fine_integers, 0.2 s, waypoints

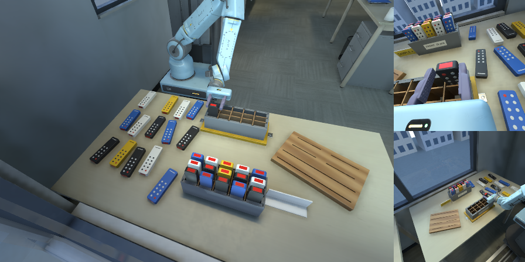R 444 296 130, 98 0 -20, 0 -100 0, 48. Base. Camera 999 465 624, -61 -26 -75, -33 94 -5
44362,29631,12967,-24311,-6,-19809,4758,0,0,0

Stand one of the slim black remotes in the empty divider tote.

44363,29631,12973,-24310,-4,-19810,5000,1,-46,0
